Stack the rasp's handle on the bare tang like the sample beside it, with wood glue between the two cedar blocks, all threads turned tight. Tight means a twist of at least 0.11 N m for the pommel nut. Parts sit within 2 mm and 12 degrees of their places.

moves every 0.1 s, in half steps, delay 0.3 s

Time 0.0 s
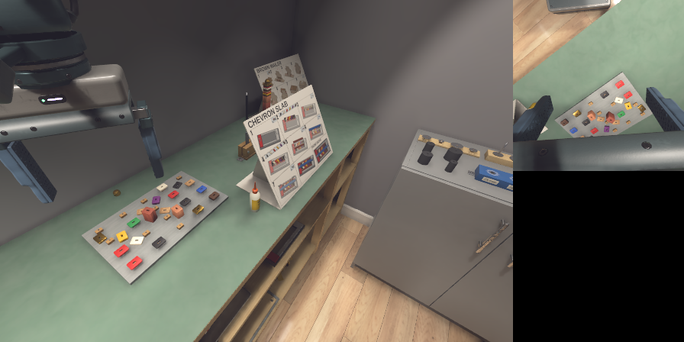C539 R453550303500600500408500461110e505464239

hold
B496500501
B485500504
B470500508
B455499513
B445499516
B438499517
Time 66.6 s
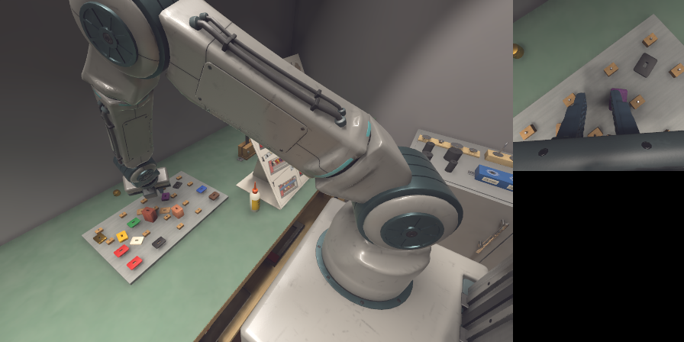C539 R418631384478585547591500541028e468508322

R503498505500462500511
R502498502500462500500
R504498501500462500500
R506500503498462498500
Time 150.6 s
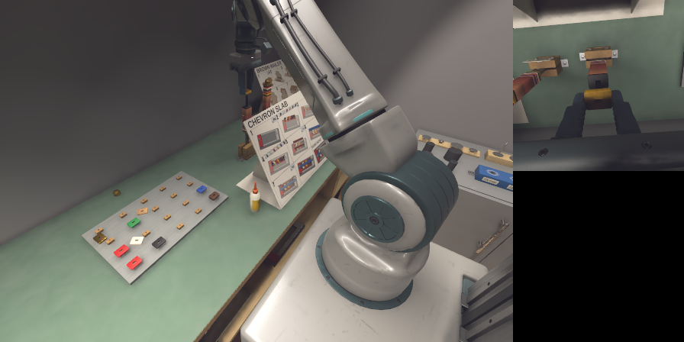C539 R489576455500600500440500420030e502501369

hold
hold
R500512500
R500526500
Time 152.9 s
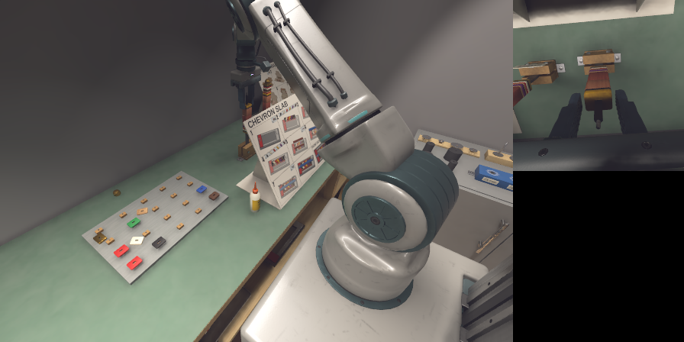C539 R489588455500600500440500420039e499505370

R480442469498492498500
R465472447499484496492
R452502427497476495500
R443524415495472493500e468476441
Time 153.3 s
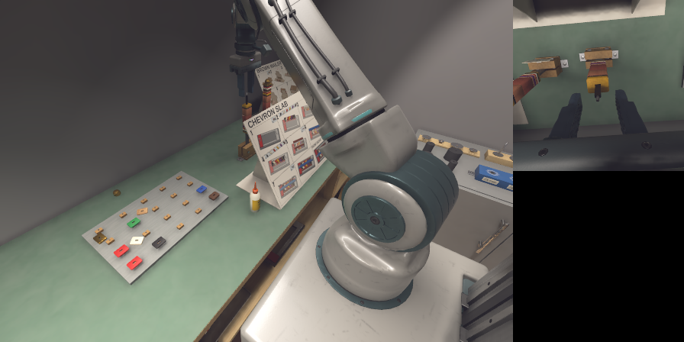C539 R489575454500600500440500420039e502500368

R442536411495470493500e464482440
R440540411497468492500
R442540411497466492500
R444540411497466492500
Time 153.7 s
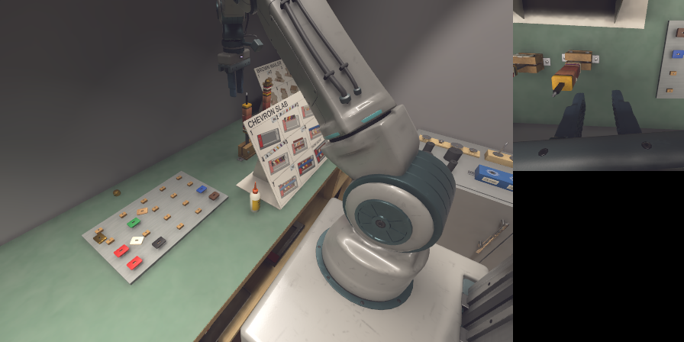C539 R479574438504600498455500411031e496493355

R444540413497466492500
R442538413497464490500
R442540413497464490500
R442540413499462490500
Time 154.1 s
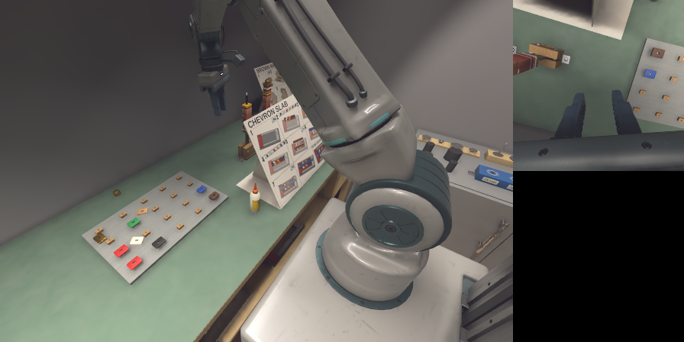C539 R467583420510599498477500403031e491491344

R444540413499462490500e469506447
R444538411499462490500e467510447
R444540413501464490500e469512447
R444540413501464492500e471514449
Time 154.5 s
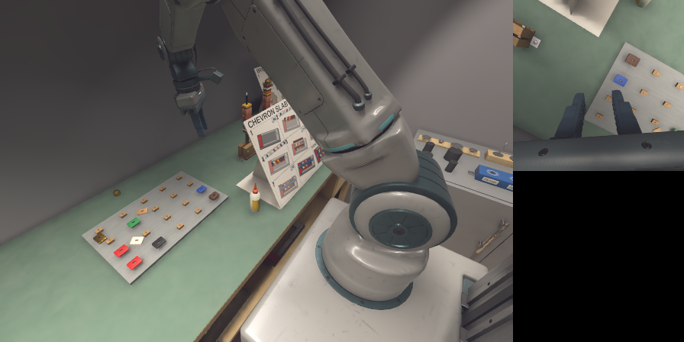C539 R457590404517599500500500400031e487491337

R444540413501464492500
R444540413503464490500
R444540413503464490500
R444538413503464492500
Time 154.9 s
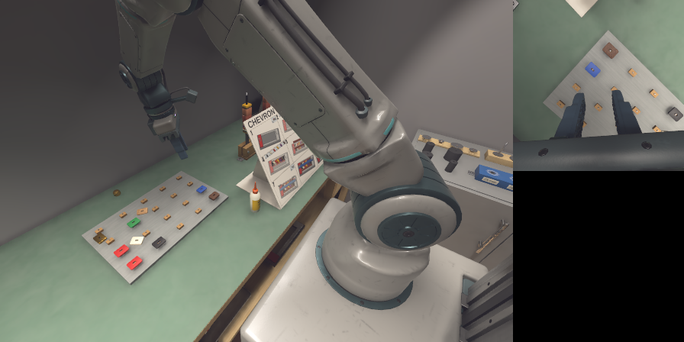C539 R444599384523597507529500404031e479494324

R443538415505464493500
R442538413505466493500
R442540413505468495500e470536439
R444542413505468495500
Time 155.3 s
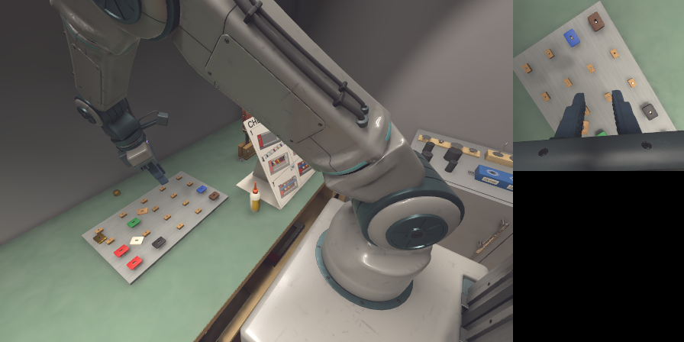C539 R433607366526595516553500415031e473499313

R444542413505468495500
R449548420505470495500
R455558433506474497500
R468560453504482499500
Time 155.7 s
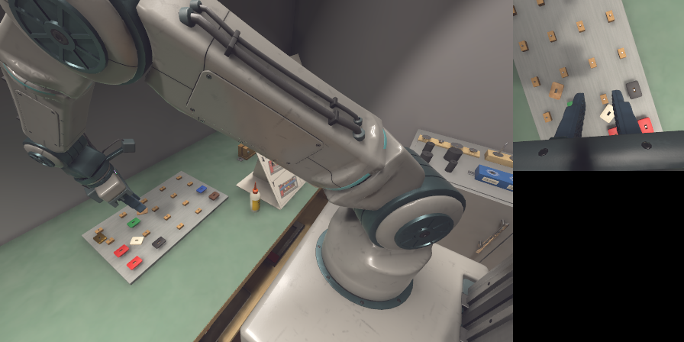C539 R421615348526593526571500430031e467507301

R484552473502490498500
R495534493
hold
hold
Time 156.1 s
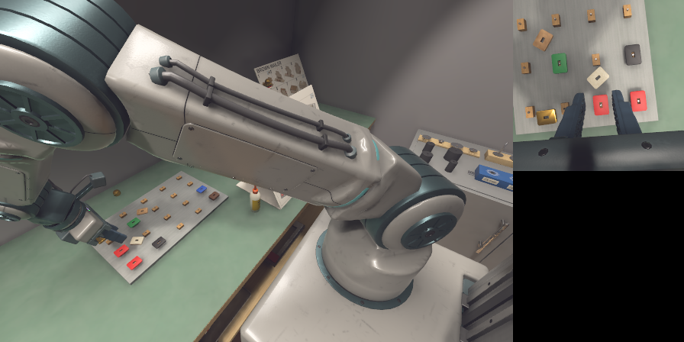C539 R413627336524591533581500442031e462517294

hold
hold
hold
R502514502
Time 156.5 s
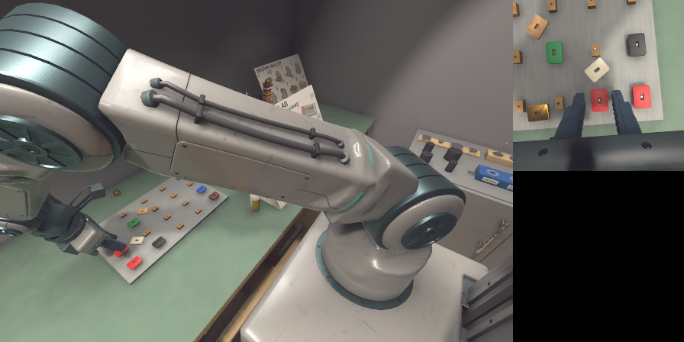C539 R413630335524591533582500443031e462518294

R502526502
R502530502
R500524502
R502518502
R502512500
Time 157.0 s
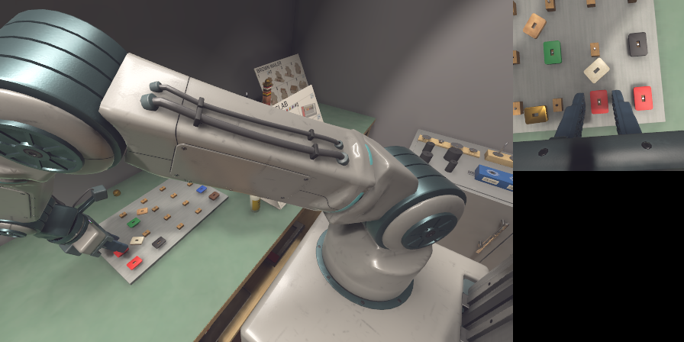C539 R413633336524591533582500443031e461521295

hold
hold
R500500500500498500485
hold
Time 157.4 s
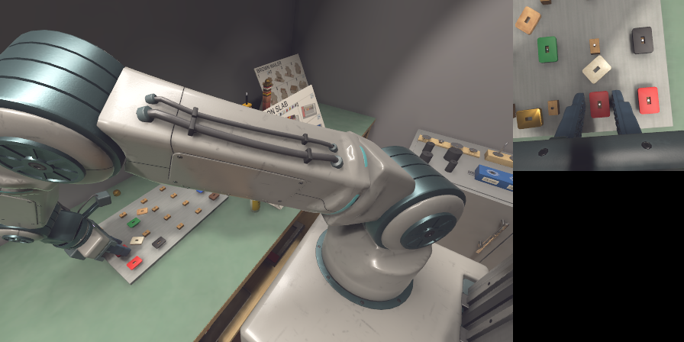C539 R413636336524591533582500442031e460522295

hold
hold
hold
hold
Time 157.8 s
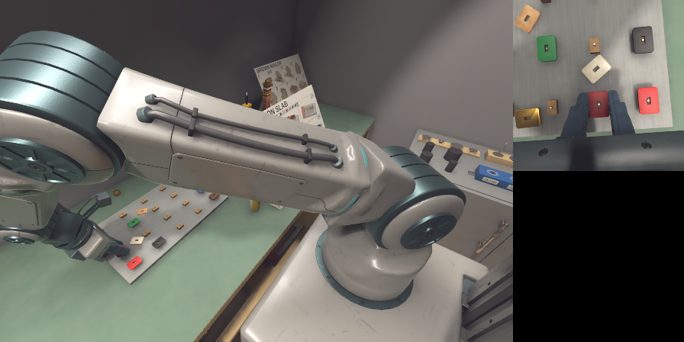C539 R413636336523591533582500443022e460522295

R500480502500500500490e507488495
R503460505e513474496
R513436520e522452505
R527426540500502500500e528438516
R541426564e530434529
R552438578e531440535
